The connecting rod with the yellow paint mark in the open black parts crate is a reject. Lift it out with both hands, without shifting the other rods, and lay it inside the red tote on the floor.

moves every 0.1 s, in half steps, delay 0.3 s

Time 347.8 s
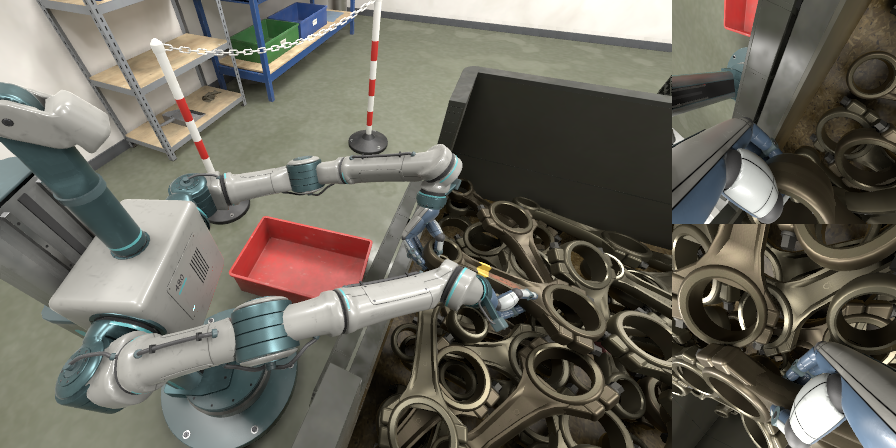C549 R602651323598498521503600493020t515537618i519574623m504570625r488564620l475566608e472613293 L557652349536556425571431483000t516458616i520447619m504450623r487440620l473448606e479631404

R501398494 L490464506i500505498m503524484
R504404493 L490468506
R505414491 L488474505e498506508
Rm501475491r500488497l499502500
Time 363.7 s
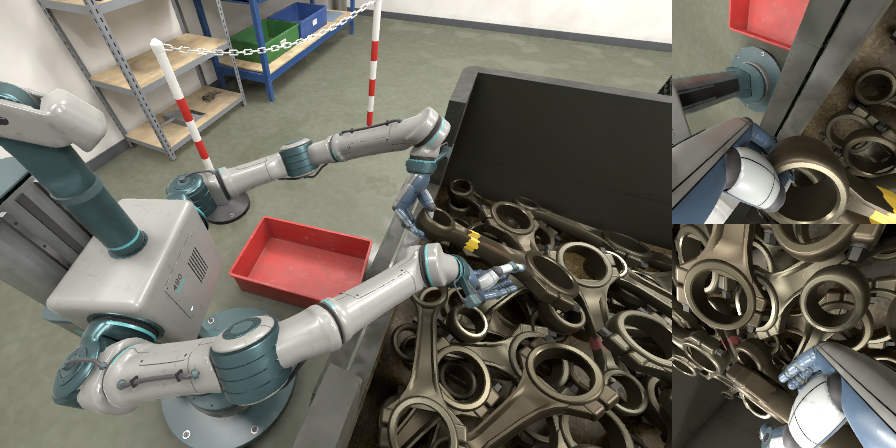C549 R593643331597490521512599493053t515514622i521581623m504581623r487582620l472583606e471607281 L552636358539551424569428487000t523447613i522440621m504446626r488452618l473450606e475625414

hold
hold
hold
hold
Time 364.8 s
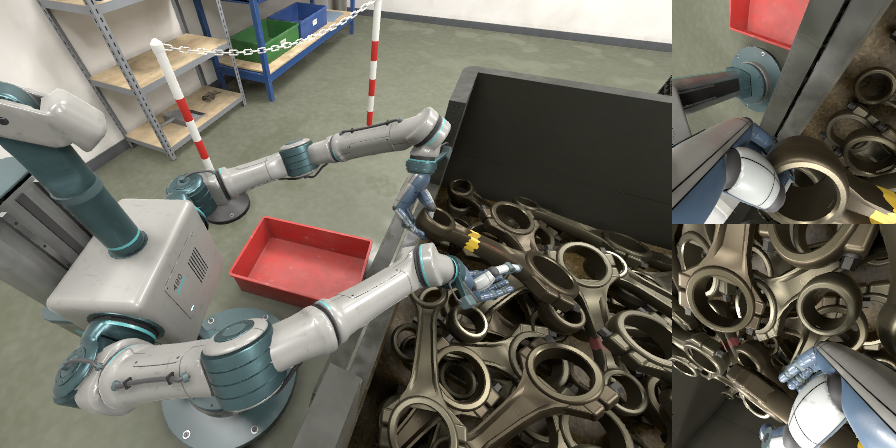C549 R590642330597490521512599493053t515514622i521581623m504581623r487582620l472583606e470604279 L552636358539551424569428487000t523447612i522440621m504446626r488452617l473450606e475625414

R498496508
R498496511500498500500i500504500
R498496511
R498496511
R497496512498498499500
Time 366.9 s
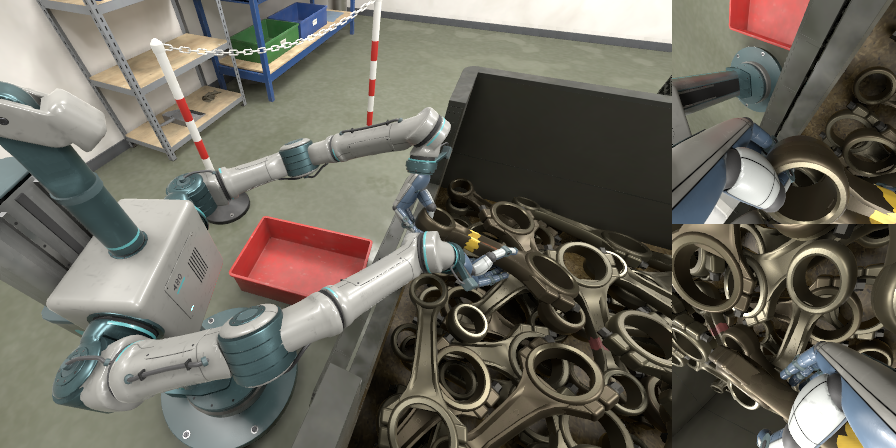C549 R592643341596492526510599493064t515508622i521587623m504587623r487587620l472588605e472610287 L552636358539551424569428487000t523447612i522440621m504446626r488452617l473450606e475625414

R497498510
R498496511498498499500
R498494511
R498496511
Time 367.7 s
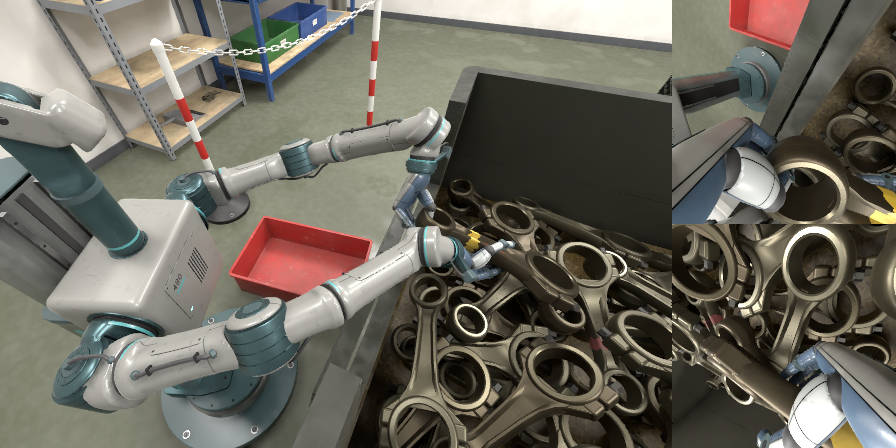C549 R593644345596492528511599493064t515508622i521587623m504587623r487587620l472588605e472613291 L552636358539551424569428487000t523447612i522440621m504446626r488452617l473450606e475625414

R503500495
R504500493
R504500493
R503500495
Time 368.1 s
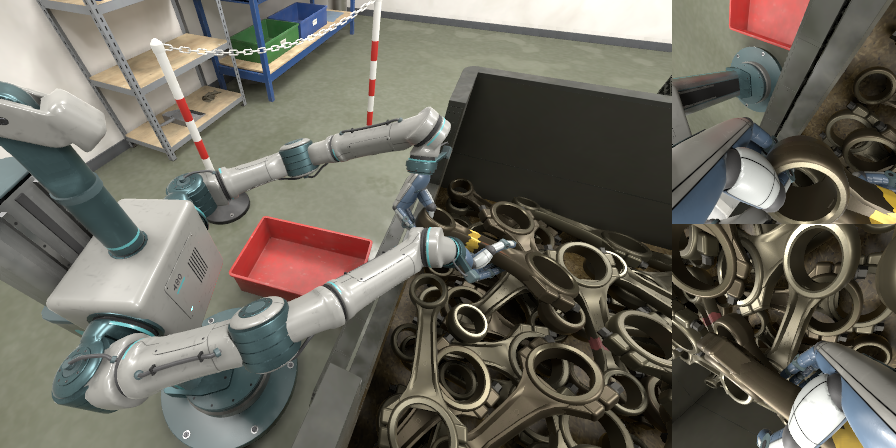C549 R594645346595492529511599493064t515508622i521587623m504587623r487587620l472588605e473615292 L552636358539551424569428487000t523447612i522440621m504446626r488452617l473450606e475625414

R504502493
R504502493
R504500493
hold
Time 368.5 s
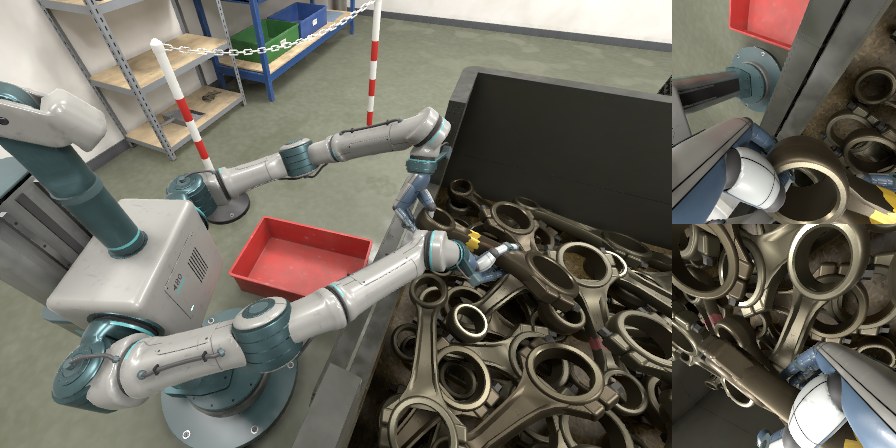C549 R596646345595492529511599493064t515508622i521587623m504587623r487587620l472588605e473617293 L552636358539551424569428487000t523447612i522440621m504446626r488452617l473450606e475625414

R498498499
hold
R496494500
Rt500501500i500498500m500499500r500499500l500499500
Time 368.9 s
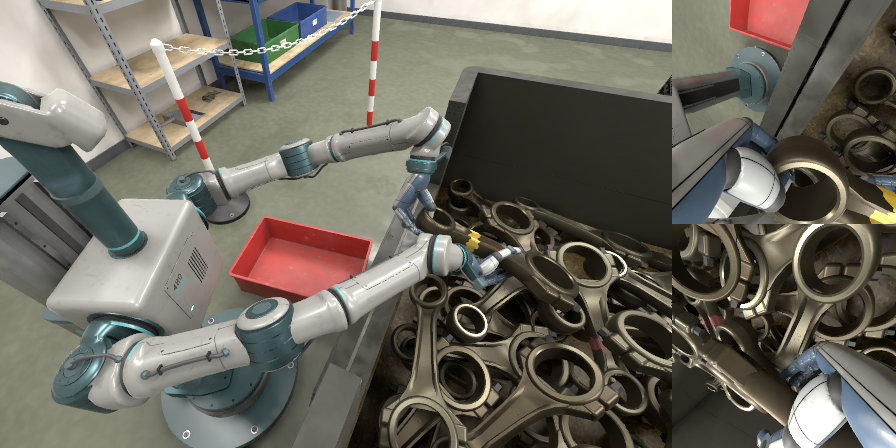C549 R598647343595492529510599493064t515508622i521587623m504587623r487587620l472588605e473620294 L552636358539551424569428487000t523447612i522440621m504446626r488452617l473450606e475625414

Rt500505500i500493500m500495500r500496500l500496501
Rl500497501
Ri500494500m500495500r500496500l500500501
Rt500502500i500494500m500495500r500495500l500499500
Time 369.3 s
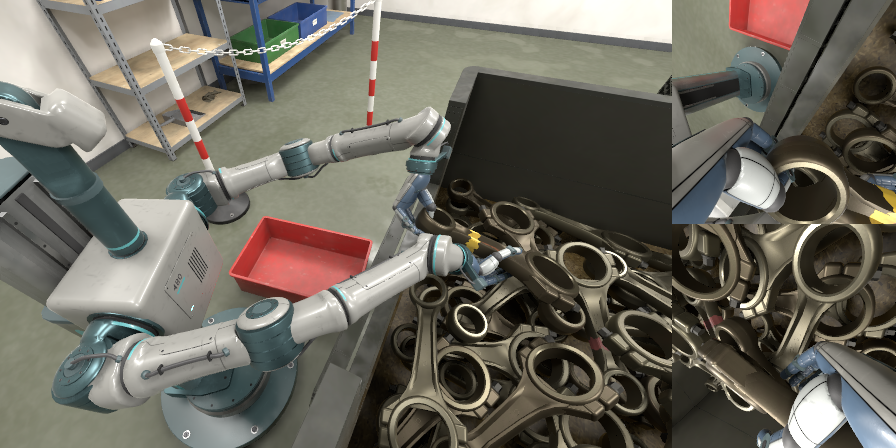C549 R598647343595492529510599493064t515508622i521587623m504587623r487587620l472588605e473620294 L552636358539551424569428487000t523447612i522440621m504446626r488452617l473450606e475625414

Ri500494500m500495500r500495500l500497501
Rt500502500i500499500m500495500r500495500
Rt500503500i500501500m500495500r500495500l500499500
Rt500504500m500495500r500495500l500497501
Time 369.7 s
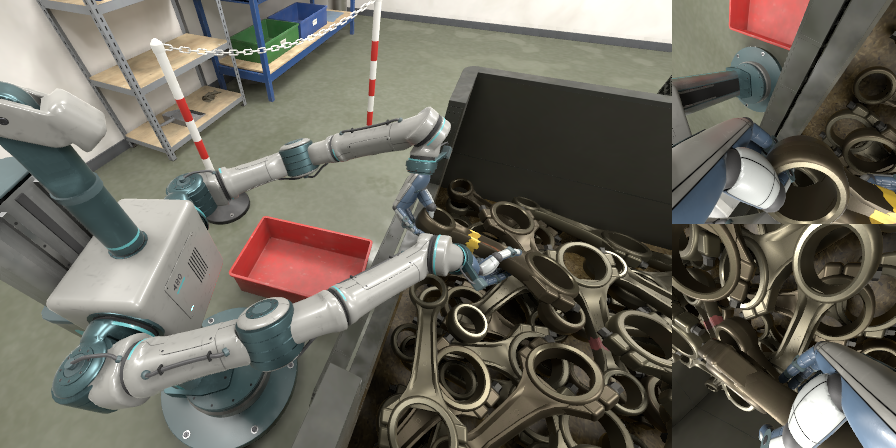C549 R598647343595492529510599493052t515513622i521579623m504581623r487582620l472585605e473620294 L552636358539551424569428487000t523447612i522440621m504446626r488452617l473450606e475625414

Rm500495500r500494500l500496501
Rt500504500m500495500r500494500l500495501
Rt500498500m500495500r500494500l500495501
Rm500495500r500494500l500495501
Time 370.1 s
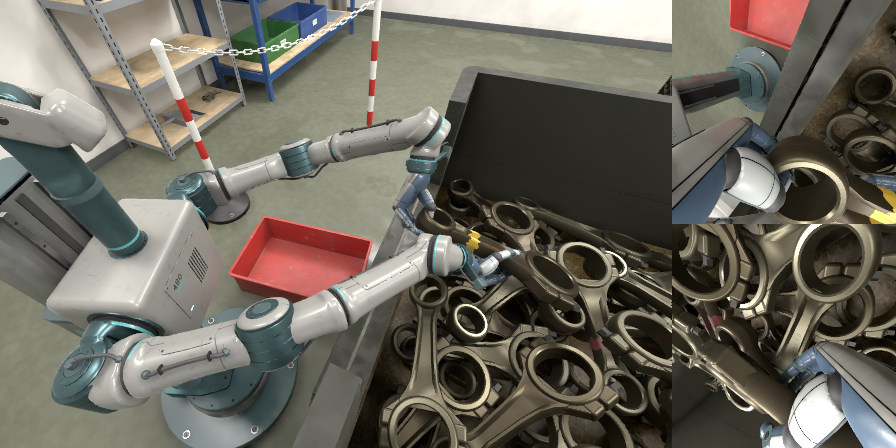C549 R598647343595492529510599493046t515516622i521579623m504575623r487575620l472582606e473620294 L552636358539551424569428487000t523447612i522440621m504446626r488452617l473450606e475625414

Rm500495500r500494500l501495501
Rm500495500r500499500l501495500
Rm500495500
Rm500495500l500496500
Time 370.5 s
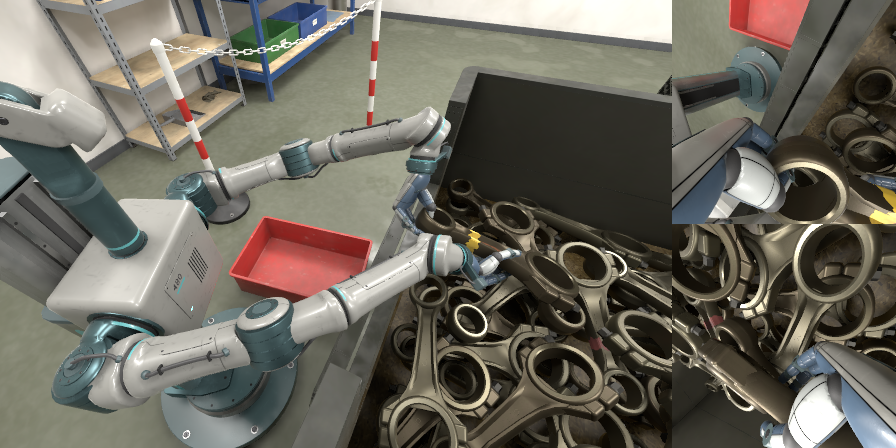C549 R598647343595492529510599493043t515516622i521579623m504568623r487569620l472576608e473620294 L552636358539551424569428487000t523447612i522440621m504446626r488452617l473450606e475625414

Rt500510499i500496500m500498499r500497499
hold
Rt500510499i500495500m500497499l500498500
Rt500508499i500494500m500494499l500498500
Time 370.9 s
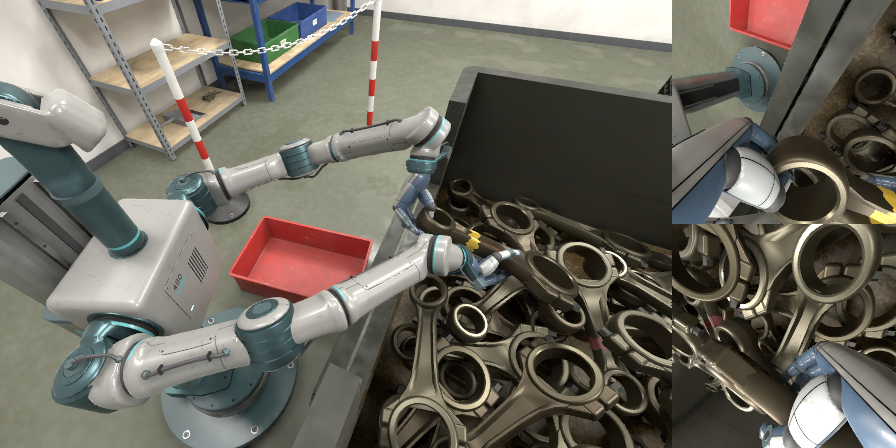C549 R598648343595492529510599493042t515514622i521579623m504564623r487568620l473571608e473620294 L552636358539551424569428487000t523447612i522440621m504446626r488452617l473450606e475625414

Rt500509498m501494498r500496499
Rt500510498i500494499
Rt500510498i500494499m501493497
Rt499511498i500494499r501496499
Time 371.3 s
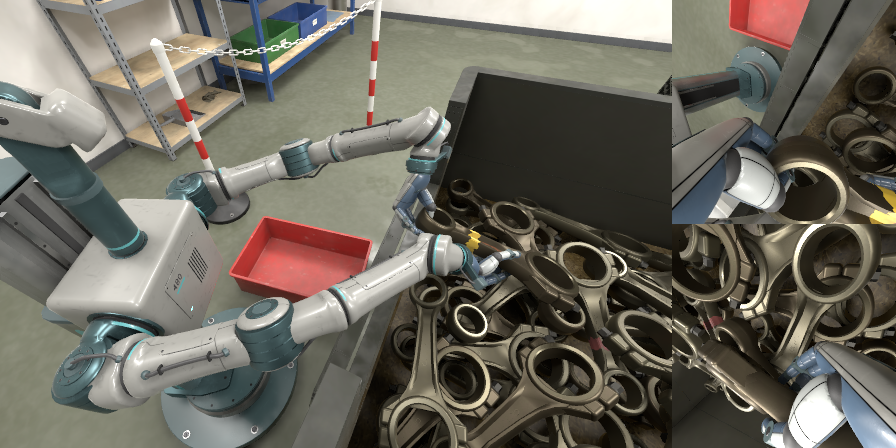C549 R598647343595493529510599492036t516519622i521576623m504564623r487568620l472567608e473620294 L552636358539551424569428487000t523447612i522440621m504446626r488452617l473450606e475625414

hold
Rt499513498i500498500m500492497r501495499
hold
Rt499515497i500496500m500491497
Rt499515497r500494498
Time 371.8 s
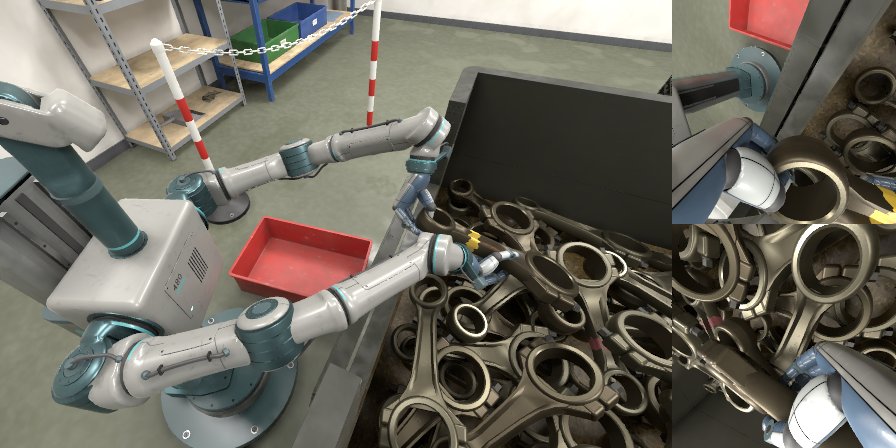C549 R598647343595493529509599492032t516521621i521572622m504564623r488568620l472567608e473620294 L552636358539551424569428487000t523447612i522439621m504445626r488452617l473450606e475625414

R497492501t499516496i500495499
R498488499t499517496i500494499m501490497
R500484500t499518495i500493499m501490496
R500480500i500492499m501489496
R498474499504502493500t499518495i500490498m501488495r501493498 L492482502502498497500
R497466501508502491500i500489498
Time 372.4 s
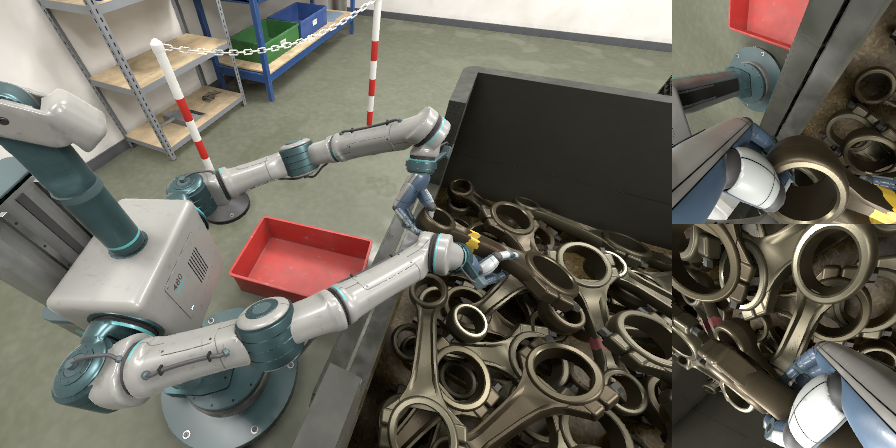C549 R598647343595494529509599492030t516523621i521572623m504564623r487568619l472567608e473619294 L552636358539551424568428487000t523447612i522439621m504445626r488452617l473450606e475625414

R499458502509502489500t499517495i500487498m501485494r501492498 L492480502503500495500
R500450500510504487500t501519494m501487496r500495499 L491480504505500496500
R498442499513504487500t502518493i500483497r500494499 L489480503505498496500
R499436495514506485500t502517493i500481497m501483495r500493498l500498500 L487478502503498495500
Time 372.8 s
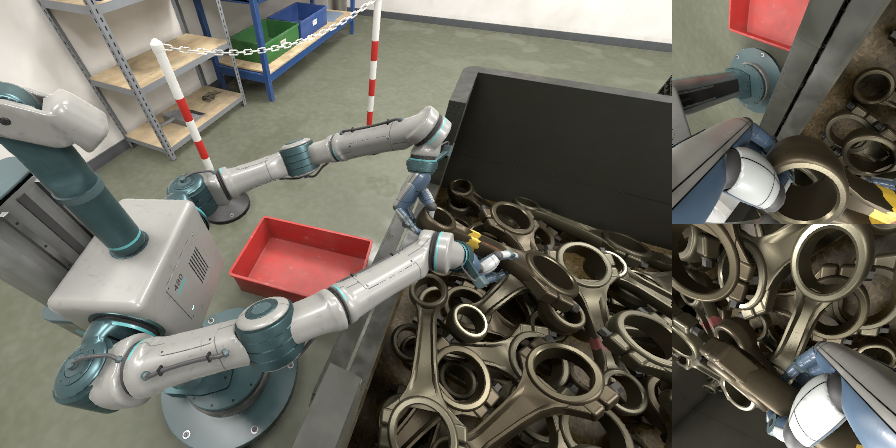C549 R597646343596494529508599494028t516529620i521575623m504567624r487571620l472567608e473618294 L552635358539552424568428486000t523447612i522439621m504445626r488452617l473450606e475624414

R500430493517506482500t502515493i500478497m501480494r501492498l501498500 L487476502504500493500
R502426492517508482500t502515493r501493498l501498500e494486494 L487474502506500494500
R502420492517508482500i500478497m501476493r501494499l502498500e497488498 L486474501506500494500
R502418489517508482500t503514493i500476497r501495499l502498500 L485474502504498493500
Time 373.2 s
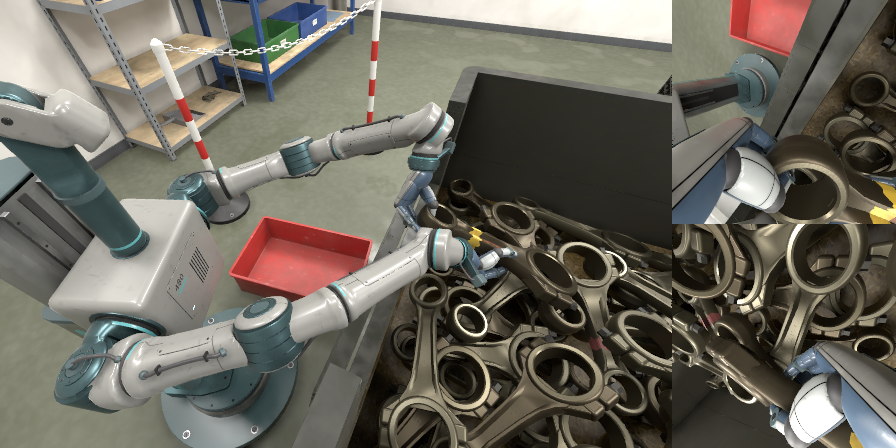C549 R597644345596491527509600499026t516536618i521578623m503575626r487579620l471570608e473616293 L552634358539554426567428483000t523447613i522440621m504446626r488453617l473450606e475622412

R502418489517508482500t503515492i500475496m502473492l502498500 L485476502502498492500
R505408491516508484500 L486478501501500494500
R506410490514508485500t503517491i500473496r500495499 L486480501500500496500
R491472499501500498500 L487488499501500498500
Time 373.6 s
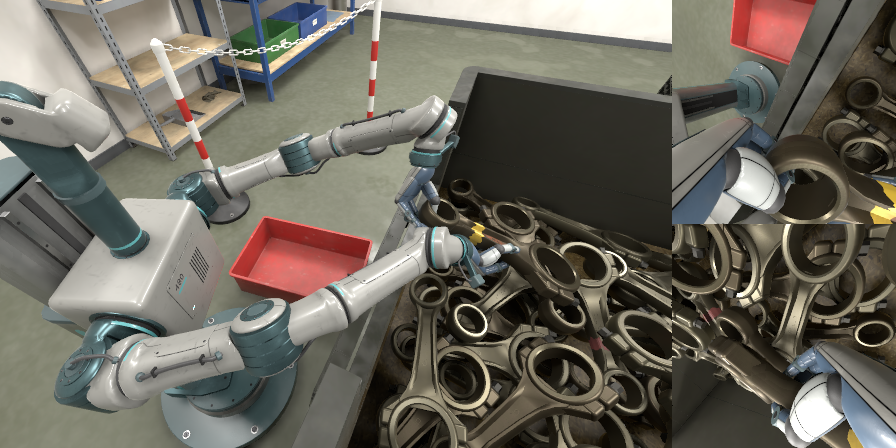C549 R597639345596485524514599508027t515538618i521582623m503579626r487583620l471573608e473614291 L552630358539558428565428478000t522448613i522440621m504446626r488453617l473450606e476618410

R488480500500500500500t504519489i500472495m501471491 L487496499i498514495m501518490
Ri499472495r500494500 Lt499484490m501519490
R507442492 Lm502521489
Rt503517490i499468495m501469491 Lm502521489
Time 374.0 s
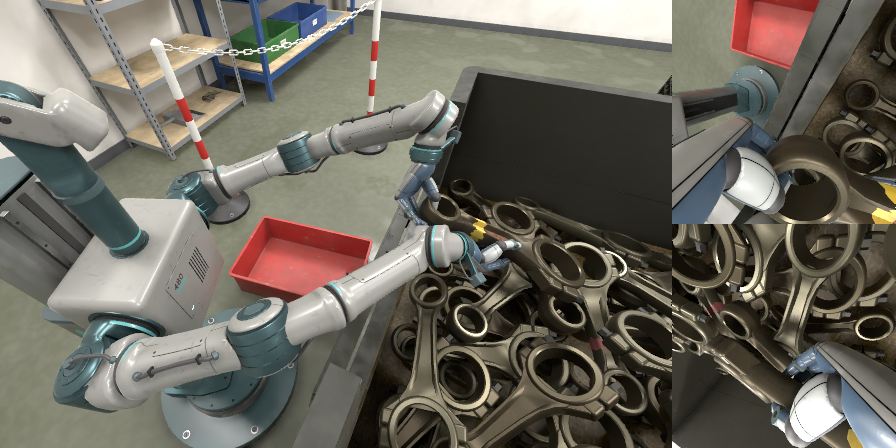C549 R596638346596485525513599509026t516540617i521582623m504579626r488582619l471573608e472613291 L552628358538559429565428475000t522448613i522440621m504446626r488453617l473450606e476616408

Rr500493500
hold
R503440490 L487486502
R503436490 L487482502
